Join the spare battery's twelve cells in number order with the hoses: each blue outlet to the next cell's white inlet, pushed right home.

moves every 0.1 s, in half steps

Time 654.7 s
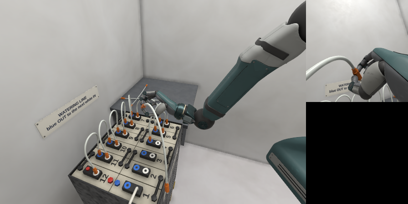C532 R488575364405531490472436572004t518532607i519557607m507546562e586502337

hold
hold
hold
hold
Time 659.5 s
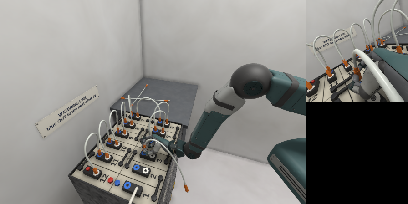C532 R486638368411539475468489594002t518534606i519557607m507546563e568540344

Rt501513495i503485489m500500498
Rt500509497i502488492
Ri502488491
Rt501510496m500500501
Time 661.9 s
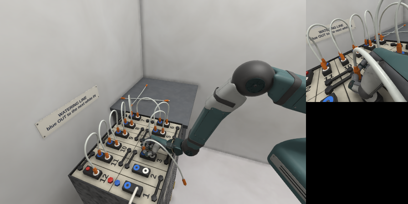C532 R486643368418550473466494594002t520535605i519557607m507546562e569538344

R503516495
R503518495t502522487
R506520494
R506522494
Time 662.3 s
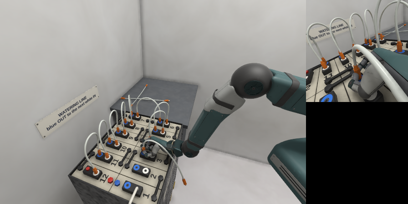C532 R486644368417550473466493594001t521536604i519558607m507546562e568540344

R506524494t501522486i506477483
R505524496
R505522496
hold
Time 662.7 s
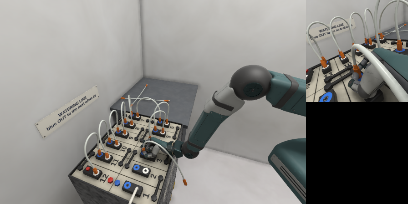C532 R486645367417550473465493594000t521537604i518559608m507546562e568541344

R505522496
hold
hold
R502510496
R501500498
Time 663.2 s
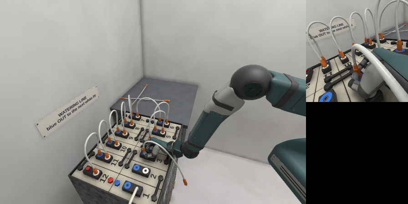C532 R486645368418550473465493594000t521537604i518558608m507546562e568541344

R498500499
R498500499i506476481
hold
hold
Rt500512494i503486492
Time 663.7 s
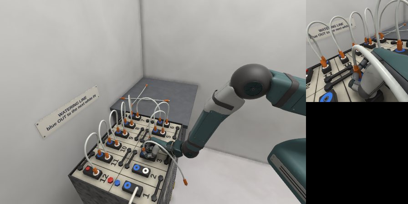C532 R486645367418550473465494594000t520537604i518558608m507546562e568540344

Rt500501500i500499500
Rt500498500i500502500
Rt500496500i499504500
Rt499490500i499510499m500499503
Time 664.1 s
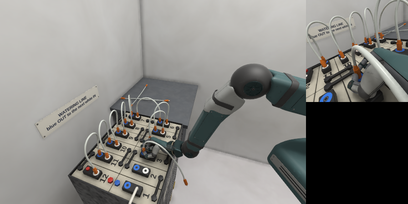C532 R486645368418550473466494594005t520533604i518561608m507546562e568540344

Rt497488502i499511499m500498507
Rt497491502i500506499m500498507
Rt498498502i500501500m500499507
R512494499496502498500t499502500m500500506
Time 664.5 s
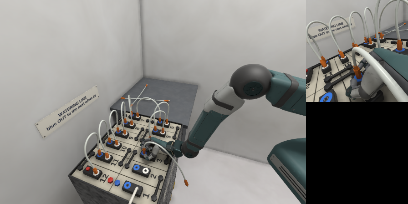C532 R486645367418550473466494594018t518524607i517569608m507543571e568540344

R532486499490504497500
R558480490482508495500
R579478477475510491500
R587478461472510489500
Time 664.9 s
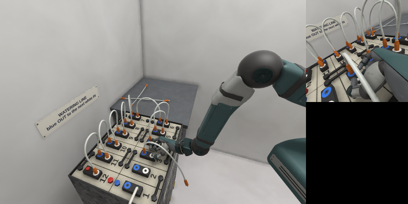C532 R499641364419550471471509595016t517525606i517569608m507544574e571531344

R589482446470510488500
R584486437468508487500
R579488429469508486500
R574488422471506486500
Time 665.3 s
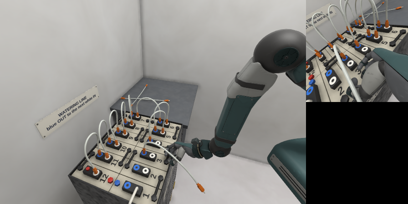C532 R516638352421551465479531593016t517525606i517568608m507544574e575519340

R568492416472504485500
R561492413473502483500
R555492407475500484500
R546492402476498482500
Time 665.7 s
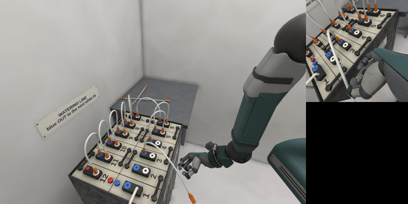C532 R529636334426552457485550585016t517526606i517568608m507544574e578510331

R537494397476496480500
R529494395479496480500
R524494393479494480500
R521492395482494479500
